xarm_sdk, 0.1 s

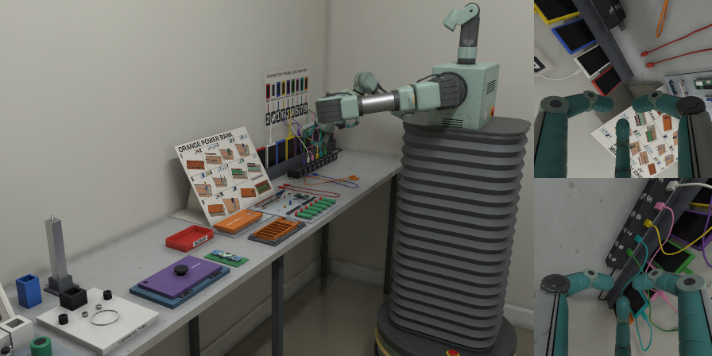R 632 -312 196, 41 1 -91, 91 1 41, 26, tips 0 -21 133, 18 11 133, -18 10 133. L 578 140 218, 71 1 -71, -71 -1 -71, 27, tips 0 21 133, 19 -11 132, -19 -11 133. Base. Camera -401 1960 679, 52 -80 -29, -84 -54 0
right.set_servo_cartesian([632.1, -312.2, 195.9, 155.9, 0.0, 90.7])
right.set_gripper_position(157)
right.move_thumb(0.0, -21.2, 132.7)
right.move_index(18.3, 10.6, 132.6)
right.move_middle(-18.4, 10.5, 132.9)
left.set_servo_cartesian([578.1, 140.2, 217.6, -135.0, 0.1, -89.4])
left.set_gripper_position(161)
left.move_thumb(0.0, 21.2, 132.6)
left.move_index(18.6, -10.6, 132.5)
left.move_middle(-18.7, -11.0, 132.9)
base.move(0.0, 0.0, 0.0)

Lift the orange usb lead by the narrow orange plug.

right.set_servo_cartesian([625.3, -303.3, 194.6, 156.1, 1.8, 96.3])
right.set_gripper_position(156)
right.move_thumb(0.0, -21.1, 132.8)
right.move_index(17.7, 10.0, 131.9)
right.move_middle(-18.5, 10.1, 132.3)
left.set_servo_cartesian([576.3, 141.2, 218.1, -135.0, 0.1, -89.4])
left.set_gripper_position(210)
left.move_thumb(0.0, 26.2, 132.7)
left.move_index(22.6, -12.6, 132.5)
left.move_middle(-22.7, -13.0, 132.9)
base.move(-0.2, 0.2, 0.0)
